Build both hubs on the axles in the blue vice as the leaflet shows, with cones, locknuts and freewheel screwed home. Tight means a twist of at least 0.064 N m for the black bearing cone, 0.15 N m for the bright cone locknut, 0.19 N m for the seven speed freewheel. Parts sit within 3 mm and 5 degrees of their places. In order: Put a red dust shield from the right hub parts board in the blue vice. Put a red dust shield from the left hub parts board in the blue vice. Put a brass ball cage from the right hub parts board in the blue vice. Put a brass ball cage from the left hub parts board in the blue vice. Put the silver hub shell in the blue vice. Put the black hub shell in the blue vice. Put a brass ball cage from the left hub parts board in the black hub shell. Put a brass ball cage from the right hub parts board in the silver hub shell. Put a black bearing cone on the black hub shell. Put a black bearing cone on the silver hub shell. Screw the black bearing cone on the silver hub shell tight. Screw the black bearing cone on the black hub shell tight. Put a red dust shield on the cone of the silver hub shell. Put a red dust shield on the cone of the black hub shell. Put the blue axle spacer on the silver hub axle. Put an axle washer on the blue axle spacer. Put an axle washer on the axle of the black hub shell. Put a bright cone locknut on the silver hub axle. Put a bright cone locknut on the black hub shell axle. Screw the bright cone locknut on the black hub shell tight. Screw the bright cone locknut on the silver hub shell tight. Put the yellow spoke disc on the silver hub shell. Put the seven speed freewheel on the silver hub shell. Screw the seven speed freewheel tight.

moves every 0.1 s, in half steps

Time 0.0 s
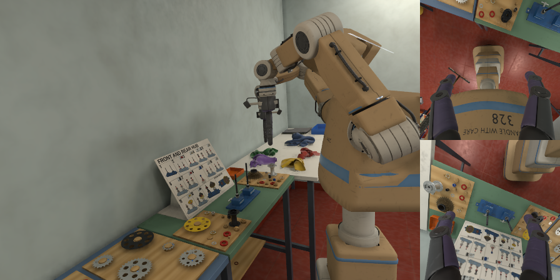C512 R572571586500600500478500402126t500426646i500574647e626488583 L556549483500600500522500598126t500575646i500426647e577475423

R502496497 L502498497
B501497498
B505489492
B510477483
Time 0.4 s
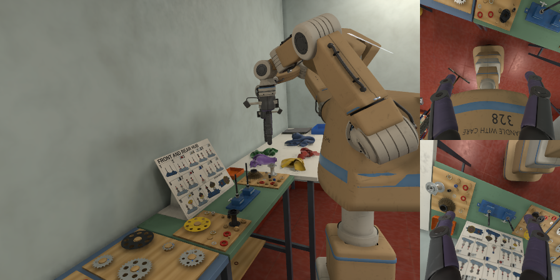C512 R573570588500600501477501403126t500426646i500574647e626488585 L556549485500600500523500597126t500575646i500426647e577475426

B514466475
B518455467
B521448462
B523442458
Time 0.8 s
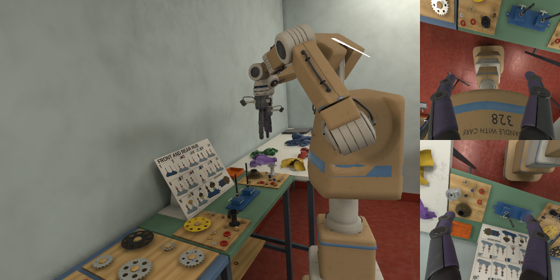C512 R581571610500600500469500405126t500426646i500574647e635488602 L555549509500600499531500595126t500575646i500426647e571476449

B524438454
B524436453
B524438454
B523442458
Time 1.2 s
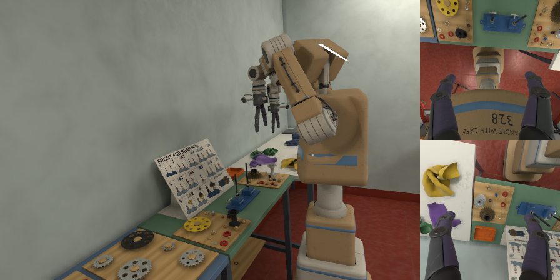C512 R598571642500600500456500410126t500426646i500574647e651488627 L560549545500600499544501590126t500575646i500426647e567475483

B520449463
B518456468
B513468476
B509479484
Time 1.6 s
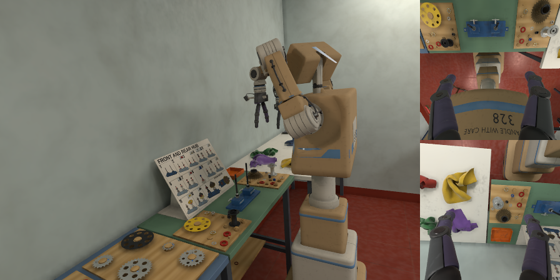C512 R613571664500600500448500415126t500426646i500574647e663488643 L565549571500600499552501585126t500575646i500426647e566475506

B504490493
hold
hold
hold
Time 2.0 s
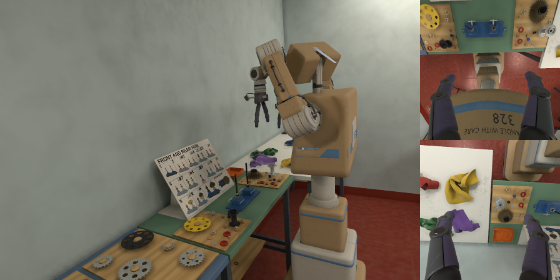C512 R614570664500600500447500415126t500426646i500574647e665488645 L566549572500600500553500585126t500575646i500426647e566475509

hold
L502500501
R501508496e497506497 L501508496e501512503
R500522494e494518494 L500524494e501528503
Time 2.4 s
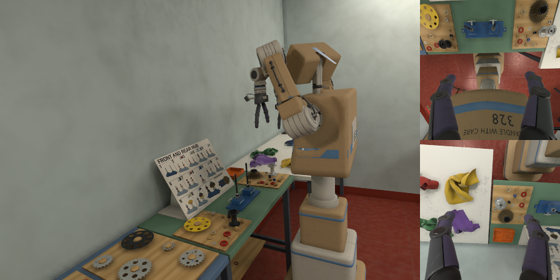C512 R614572665500600500447500415126t500426646i500574647e665489645 L566551573500600499553501585126t500575646i500426647e567476510

R500536494e494532494 L500538494e501542503
R501540498e495538496 L501542496e503546503
R503536499e497536497 L501536498e503542503
R501520498e497520495 L501520496e504526501
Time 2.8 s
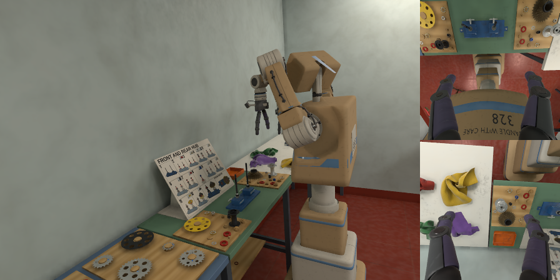C512 R614580665500600500447500415126t500426646i500574647e664496643 L566558573500600499553501585126t500575646i500426647e567484510

R501504496
hold
hold
hold
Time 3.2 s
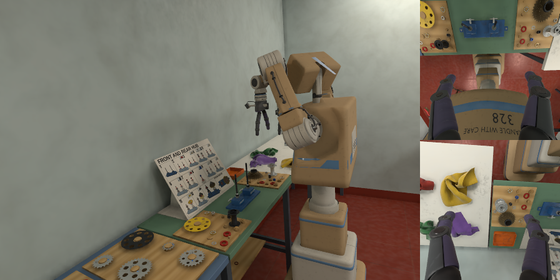C512 R614581665500600500447500415126t500426646i500574647e664496643 L566559572500600499553500585126t500575646i500426647e567485509

hold
E510500
L501498496 E535499
E569499
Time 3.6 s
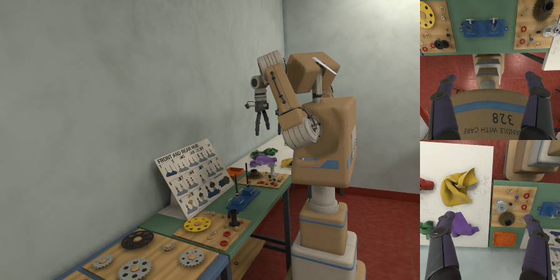C512 R614581665500600500447500415126t500426646i500574647e664496643 L566559573500600499553500585126t500575646i500426647e567485509

E600498
E619498
E619498
E600499
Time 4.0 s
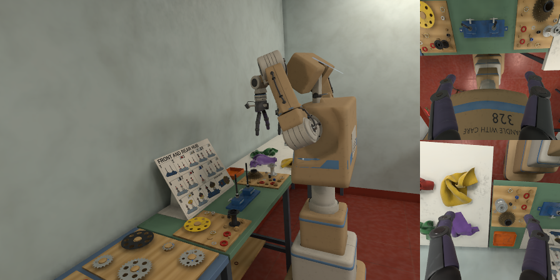C512 R614581665500600500447500415126t500426646i500574647e664496643 L566559573500600499553500585126t500575646i500426647e567485509

E565499
hold
hold
hold
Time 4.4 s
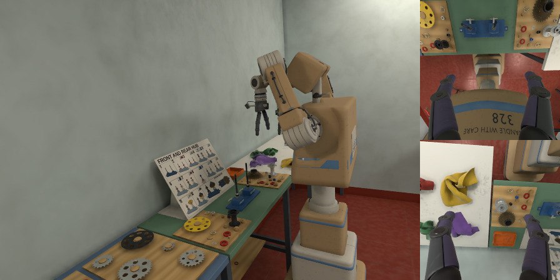C512 R614581665500600500447500415126t500426646i500574647e664496643 L566559573500600499553500585126t500575646i500426647e567485509

hold
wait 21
R502498496
R507498493497500502500
R515502490490502504500
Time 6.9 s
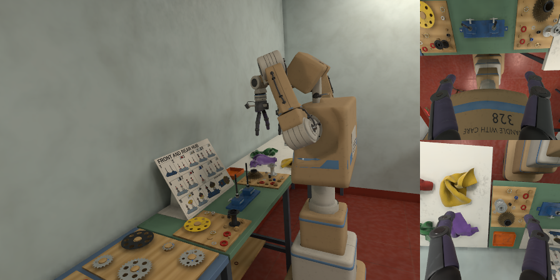C512 R615581664499600498447498415126t500426646i500574647e665496643 L566559573500600499553500585126t500575646i500426647e567485509

R524506485484502508500e530514507
R529508479479502511500e542520507
R533512470474500514500e550528508
R531516459466498517500e554540511
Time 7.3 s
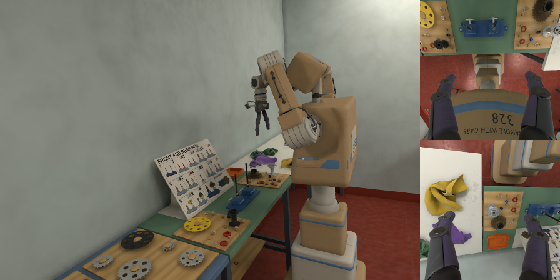C512 R621584660491598482448480417126t500426646i500574647e674501644 L566559573500600499553500585126t500575646i500426647e567485509

R525520446458496524500e558552513
R518520434454492529500e560564516
R509518424450486534500e557574519
R498516418449482539500
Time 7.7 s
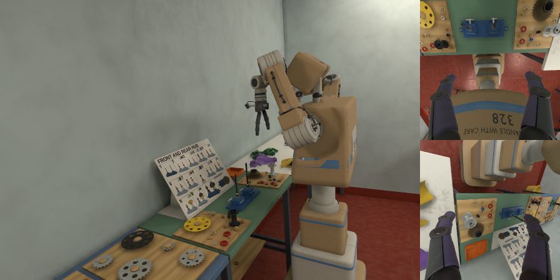C512 R623588646473582450462443427126t500426646i500574647e687513647 L566559573500600500553500585126t500575646i500426647e567485509

R486516426453480542500
R476520444465482541500e525596524
R467530462480486539500e508600524
R456538471491486534500e490592525
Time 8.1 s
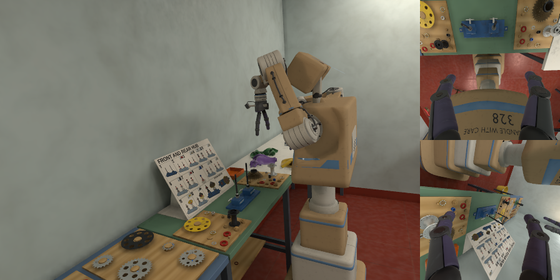C512 R617593635460559430490421439126t500426646i500574647e693533652 L566559573500600499553500585126t500575646i500426647e567485509

R448542474497482533500e472586530
R441540474504478528500
R435540472513474528500e443566534
R438540473519470523500e430550532
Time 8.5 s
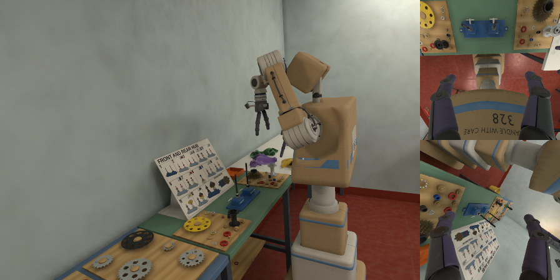C512 R605602630462554425516424437126t500426646i500574647e684549658 L566559573500600499553500585126t500575646i500426647e567485509

R437534476526464522500e417530529
R439530479532460517500e407510525
R445524485537460514500e406494524
R454520494541458512500e408474515
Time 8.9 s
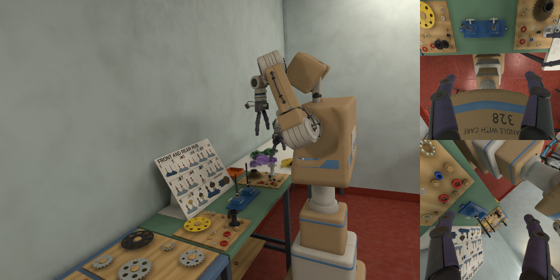C512 R593609627475566429544442431126t500426646i500574647e666552663 L565559573500600499553500585126t500575646i500426647e567485509

R459514507545458512500e411462513
R464506522550458508500e414448502
R474498533550462504500e423442499
R479492546550466501500e434436492
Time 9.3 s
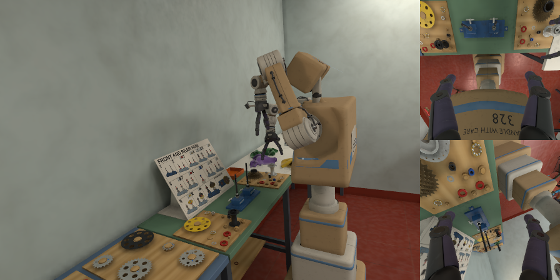C512 R587611633489586449567468433126t500426646i500574647e649543664 L565559573500600499553500585126t500575646i500426647e567485509

R484484553548468501500e445434488
R486476561549472500500e451432482
R489468561547476499500e460430478
R494464558541480498500e469436477
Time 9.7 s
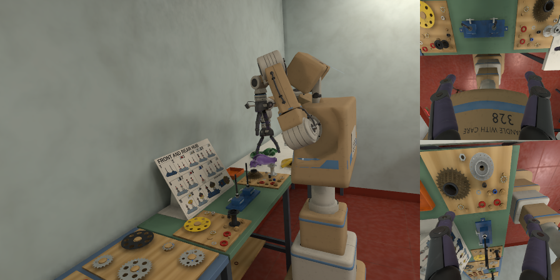C512 R584607647497598478579489440126t500426646i500574647e640529661 L566559573500600499553501585126t500575646i500426647e567485509

R497464552536484496500e474450478
R500466545531488497500e478460481
R501470535524490497500e483470485
R501476523517494497500e488478489
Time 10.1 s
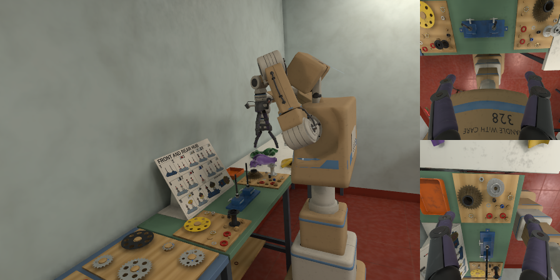C512 R584600657500600497584499446126t500426646i500574647e636520657 L566559573500600499553500585126t500575646i500426647e567485509

R499486510509498499500e490488492
hold
hold
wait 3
R502496496
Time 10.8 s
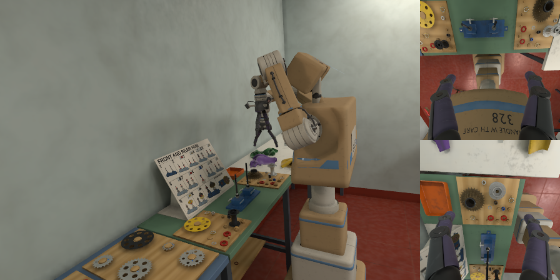C512 R584600658500600500585500447126t500426646i500574647e636518656 L566559573500600499553500585126t500575646i500426647e567485509

R504494495
hold
hold
hold
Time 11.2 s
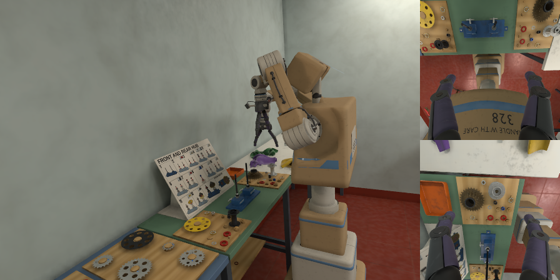C512 R584599658500600500585500447126t500426646i500574647e636518656 L566559573500600499553500585126t500575646i500426647e567485509

L494502490500496500500t500488500i500512500
L484508482500490500500
L471514469500482500500t500490499i500511499
L458520460500476500500t500493499i500510499
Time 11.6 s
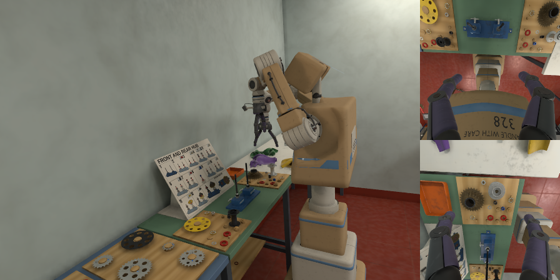C512 R584599658500600500585500447126t500426646i500574647e636518656 L561562569500600499545500589105t500562646i500440647e563485507

L446526449500468500500t500494500i500505500
L437530441500464500500t500494500i500505500
L433532438501460502500t500497502i500514501
L433532438501460502500t500501500i500502500
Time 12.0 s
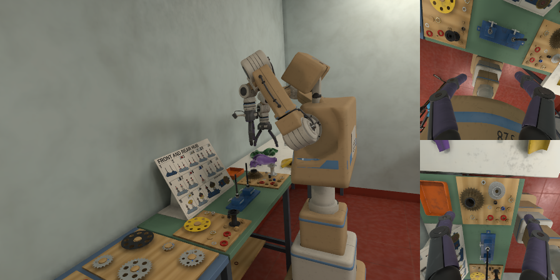C512 R584599658500600500585500447126t500426646i500574647e636518656 L548568558500600500520500598088t500555647i500451647e551485499

L434532437500462500500t500501500i500502500
L434532437498462501500t500499499i500495499
L434534437498460501500
L435532439498462501500i500497500e462514462
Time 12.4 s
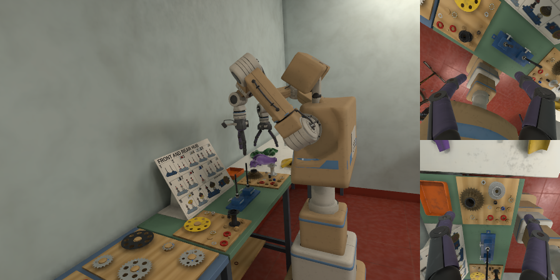C512 R584599658500600500585500447126t500426646i500574647e636518656 L534576545501600500492500600091t500555646i500447646e540488490

L433532438501462502500e461516461
L434532440501460502500e451528460
L433532438500460500500e447536460
L433534438498462501500e447544460
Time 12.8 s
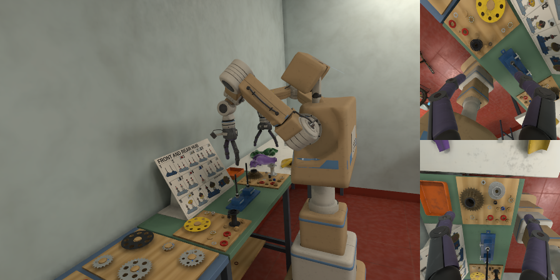C512 R584599658500600500585500447126t500426646i500574647e636518656 L520583533501600500465500594092t500555646i500446647e531493480

L434532440499462503500e454542461
L434532437499460503500e454548458
L435532439498460501500
L434534440500462500500
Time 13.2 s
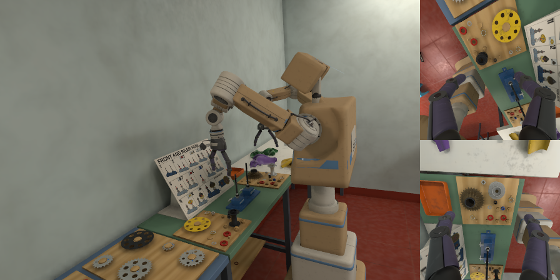C512 R584599657500600500585500447126t500426646i500574647e636518656 L506590521501600500440501580092t500555646i500446647e522502471

L435532442501462502500
L437530441499462503500
L441528445499464503500
L450524454499470503500e481536481
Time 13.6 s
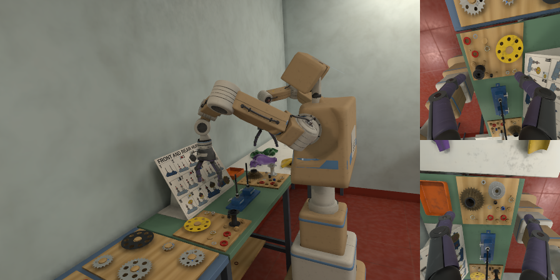C512 R584599657500600500585500447126t500426646i500574647e636518656 L493597509500600500421500562092t500555646i500446647e518509463

L463518464498478501500
L474512474498484501500
L489504486501492502500
L496500493501496502500
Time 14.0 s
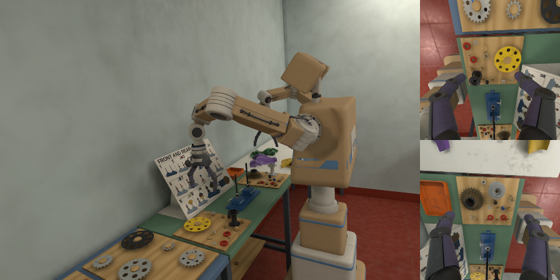C512 R584599657500600500585500447126t500426646i500574647e636518656 L488599505500600501416500554092t500555646i500446647e516513460

hold
hold
hold
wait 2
L504496500
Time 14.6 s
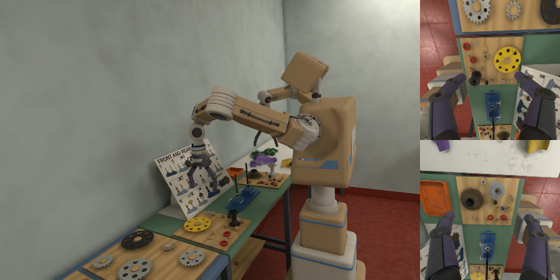C512 R584599657500600500585500447126t500426646i500574647e636518656 L488599505500600500415500553092t500555646i500446647e516513460

hold
hold
hold
R500502496500502500500t500512500i500488500 L506506494502502499500t500488498i500512498
R497508492499508503500e497500499 L511516488504506495500t500487497
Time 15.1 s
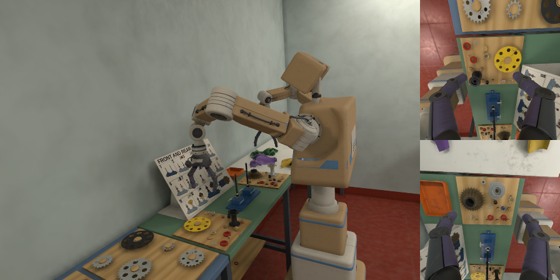C512 R584600657500600500584500446117t500433647i500566647e636518656 L489600505500600501416500554079t500548645i500452646e516513459

R495518484497516507500t500510499i500490499e501502502 L517534478508512490500t500490496i500513493
R493524478496522509500t500507499i500490499 L523550469511518488500t500495496i500514485e488550455
R490532473495528510500t500506500i500489500 L528566461516524485500t500494494i500512487e488570444
R487538472494532513500t500506500i500488500 L530574457517526482500t500488488i500509492e493574443
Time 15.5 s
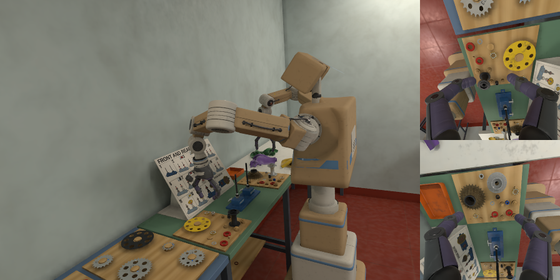C512 R582605653494600498575503434096t500442646i500555646e638520658 L493610500509599508423502564054t500539640i500468633e514522450

R486544471492534514500t500506500i500488498 L533578455519528481500t500488495i500505501e497574450
R486544471492534514500t500507500i500488494 L533578455519528481500t500503501i500502500e500568460
R486542471493534516500t500508500i500487488 L532578456519528481500t500499498i500501499e501566468
R488544470493534516500t500508499i500487486 L533578455517528482500t500495498i500512494e502564480
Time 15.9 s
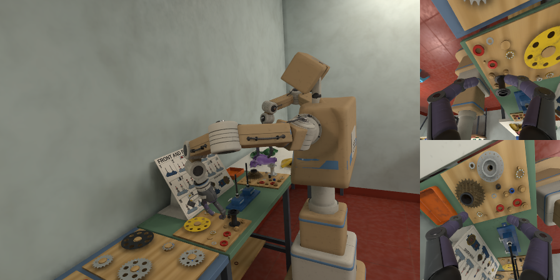C512 R577616647482598496554506416067t500452646i500536638e640527660 L501629490528594518440502580041t500531634i500473631e514537440

R488542470492534514500t500508496i500489490 L529570460516526485500t500502499i500500499e500554488
R486542471492534514500t500508492i500497495 L525560468515522486500t500499497e496544500
R486542471493534516500t500509489i500497499 L517548478509514492500e494530506
R486542471493534516500t500512488 L510534489504506495500t500497497
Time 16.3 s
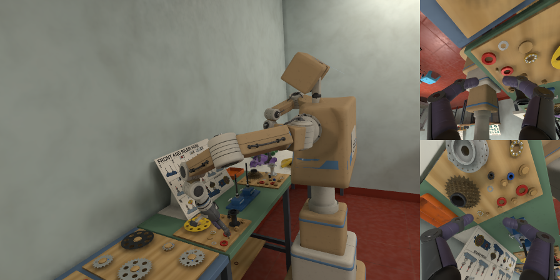C512 R574625641472596497531506405048t500464636i500529630e640534662 L505641484538590521451500587039t500529630i500473630e514546439

R488542470492536514500t500510493i500499500 L507516496502502499500
R488542470492534514500t500505501i500491497 L504506500
R488542470494534513500t500494505i500499500
R486542471495534515500t500498498i500501501
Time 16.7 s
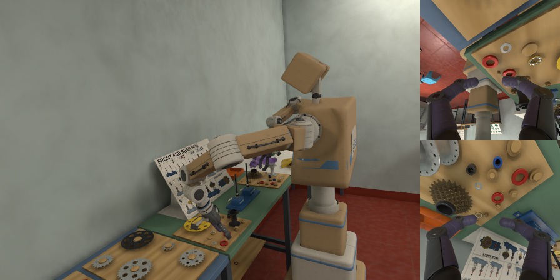C512 R571634635463593501506503400040t500467635i500524630e637542662 L505643484538590522452500587039t500528630i500473630e514547440

R488538474494530513500t500501496
R493534478496526512500t500504496
R496528486497516507500i500501500
R500524493498506504500t500504499i500497499
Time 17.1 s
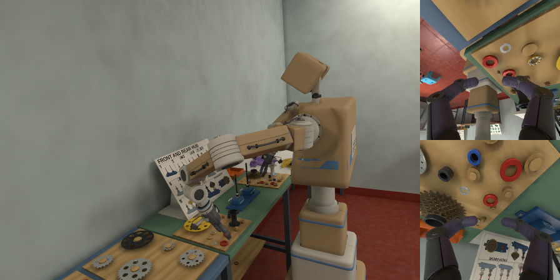C512 R568641631457590505490500400039t500471630i500527631e633549662 L505643484538590522451500587039t500528630i500473630e514547439

R501514497499502503500t500501500i500501500
R502506499 L503498501
R502500499
hold
hold
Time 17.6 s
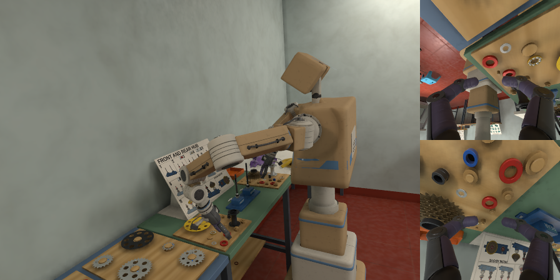C512 R568643631457590505490500401039t500472630i500527631e633551661 L505643484538590522451500587039t500528630i500473630e514547440

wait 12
R504498502
hold
R504498502
hold
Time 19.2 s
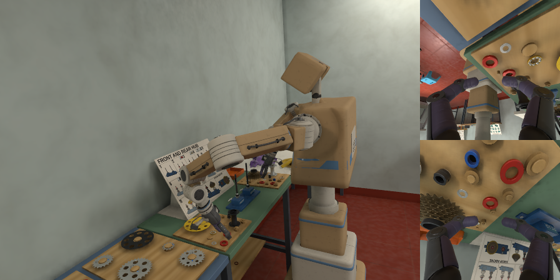C512 R569643631457590505490500401039t500472630i500527631e633551662 L505643484538590522451500587039t500528630i500473630e514547440

hold
R501512502 L502510499
R501524502 L502522499
R501534502 L502532499
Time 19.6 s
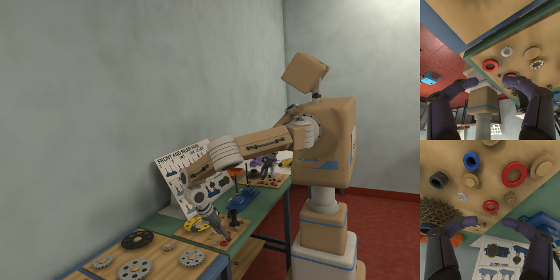C512 R568646631457590505490500401039t500472630i500527631e633553661 L505646484539590522452500587039t500528630i500473630e514549440

R503534501 L502534499e494528513
R503530501 L502530499
R503524501 L503524498
R503512501 L503512501
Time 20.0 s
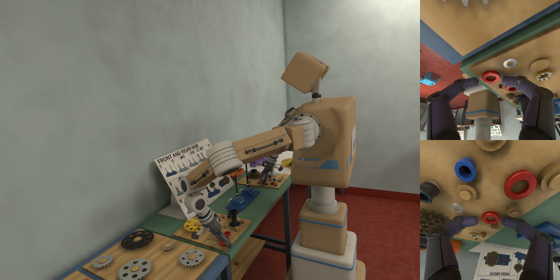C512 R568652631457590505490500401039t500472630i500527631e633557661 L505652483539590522452500587039t500528630i500473630e513553442

R503502501
hold
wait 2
L500496500
Rt500505500i500495500 L499496503t500495500i500505500
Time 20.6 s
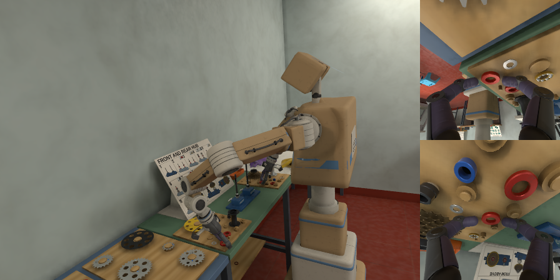C512 R568653631457590505490500401039t500472630i500527630e633558661 L505653484538590522451500587039t500528630i500473630e513553443

hold
Ri500495500 L501498502t500496500i500505500
Rt500502500i500496500 Lt500497500i500503500
Rt500502500 Li500500501
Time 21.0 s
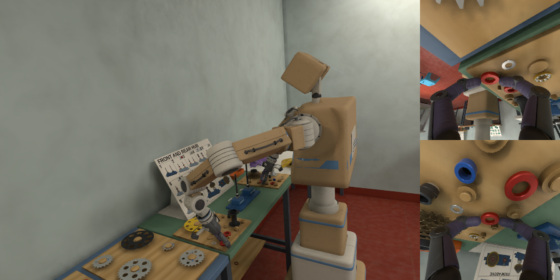C512 R569653632457590505490500401029t500477630i500522630e633558661 L505653484538590522451500587029t500523630i500478630e513553443

Rt500499499 Lt500501499i500502499
Rt500501499i500495498 Lt500500499i500506498
Rt500504498i500491496 Lt500497498i500509496
Rt500505498 Lt500496498
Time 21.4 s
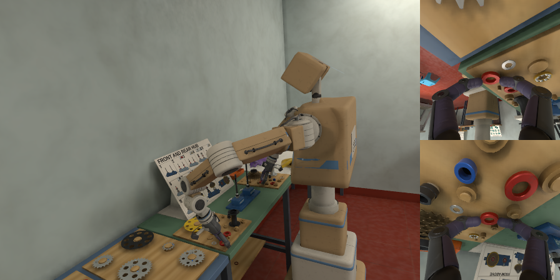C512 R569653632457590505490500401026t500477629i500520629e633558661 L505653484538590522451500587027t500524629i500480629e513553443

Ri500494498 Lt500493498i500508497
Rt500503500i500497500
Li500509497
Ri500496499
Rt500503499i500495498
Ri500494498
R502498499t500504498i500493497 L504496500
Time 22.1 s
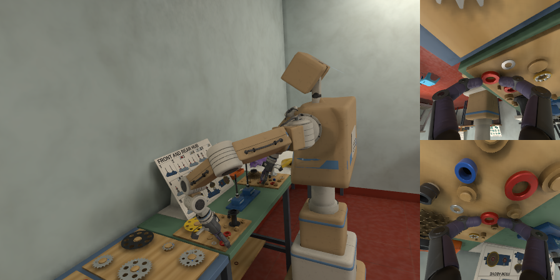C512 R569653632457590505490500401026t500477630i500520630e633558661 L504653484538590522451500587026t500523630i500480630e513553443

R502490499t500502499i500496499 L504490500
R502478499 L503478501
R500460500t500503499i500496499 L501462502t500493497i500510496
R497442495500498500500 L504448507
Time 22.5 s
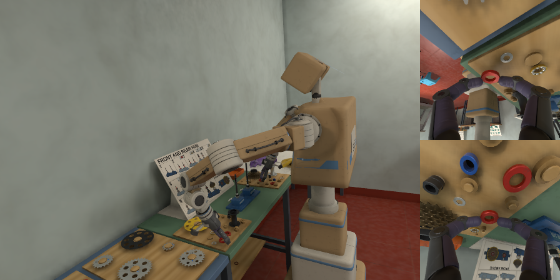C512 R568649631457590505490500401025t500478630i500519630e633555661 L505649484538590522451499587025t500523630i500480630e513551441

R489428479500490500500e482452497 L510440531
R477418460500480500500t500504499i500495498e468442494 L517438558
R467414448500474500500i500493497 L521442579
R461412442499472498500t500505498i500492497 L525444588
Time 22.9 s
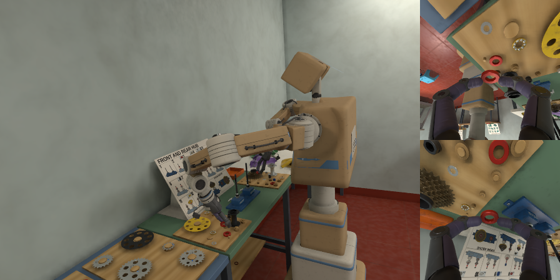C512 R563631623456590498504500400025t500478630i500519630e629545660 L508636496538590522451499587025t500522630i500480630e513547443

R461410437499470498500t500504498i500493497 L526444594
R462412439500470500500t500505498 L528446593
R462412439500470500500t500506497i500491496 L528446593
R461410437500470500500t500504498i500495498 L526444594
